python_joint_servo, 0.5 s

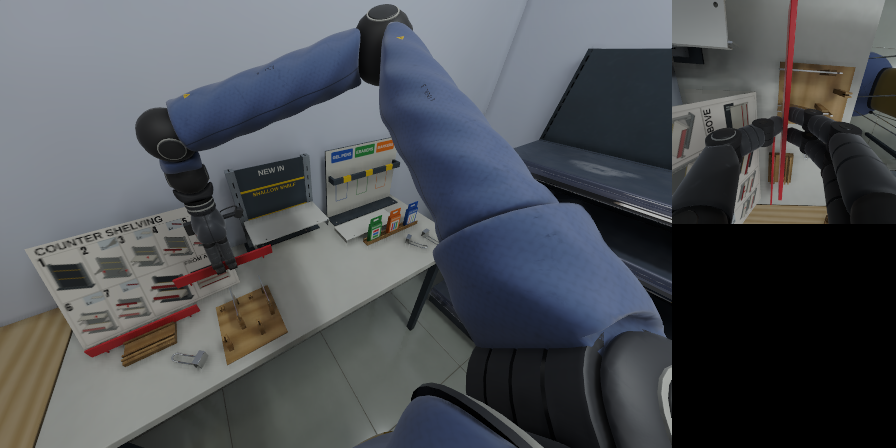R joints 116 19 -110 112 -70 20 -1, 664 20 184, -2 0 -100, -100 -5 2, 0, tips 0 -11 175, 15 12 178, -15 12 177. Torso joints 628. Base. Camera 133 -45 657, 69 -38 -61, -48 -88 0
arm.servo_j([2.032, 0.327, -1.925, 1.951, -1.225, 0.344, -0.015])
arm.gripper.move(0.000)
arm.move_thumb(0.000, -0.011, 0.175)
arm.move_index(0.015, 0.012, 0.178)
arm.move_middle(-0.015, 0.012, 0.177)
torso.move(0.628)
base.move(0.000, 0.000, 0.000)

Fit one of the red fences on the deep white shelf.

arm.servo_j([2.139, 0.487, -2.050, 1.985, -1.204, 0.395, -0.174])
arm.move_thumb(0.000, 0.010, 0.164)
arm.move_index(0.015, -0.006, 0.169)
arm.move_middle(-0.015, -0.005, 0.169)
torso.move(0.627)
